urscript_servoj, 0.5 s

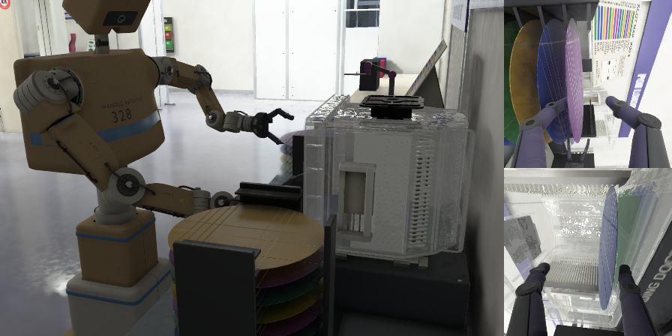R joints 35 -3 -56 50 35 2 -149, 638 -44 998, 97 25 7, 7 2 -100, 112, tips 0 -69 149, 0 60 154. L joints 3 82 -55 115 50 -4 -117, 455 420 1079, 98 -21 0, 0 0 100, 53, tips 0 35 146, 0 -34 146. Torso joints 571. Base. Camera 885 -1255 1455, -31 91 -29, 95 32 -2
servoj([0.6089, -0.0559, -0.9815, 0.8739, 0.6116, 0.0397, -2.6000]) # right
rq_move(29) # right
set_thumb([0.000, -0.069, 0.149]) # right
set_index([0.000, 0.060, 0.154]) # right
servoj([0.0471, 1.4326, -0.9670, 2.0055, 0.8800, -0.0702, -2.0495]) # left
rq_move(147) # left
set_thumb([0.000, 0.035, 0.146]) # left
set_index([0.000, -0.034, 0.146]) # left
set_torso([0.571])
set_base([0.000, 0.000, 0.0000])

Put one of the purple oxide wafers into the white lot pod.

servoj([0.6092, -0.0572, -0.9808, 0.8688, 0.6088, 0.0388, -2.5987]) # right
rq_move(0) # right
set_thumb([0.000, -0.074, 0.146]) # right
set_index([0.000, 0.082, 0.139]) # right
servoj([0.0489, 1.4306, -0.9663, 2.0031, 0.8773, -0.0699, -2.0489]) # left
rq_move(203) # left
set_thumb([0.000, 0.006, 0.149]) # left
set_index([0.000, -0.025, 0.153]) # left
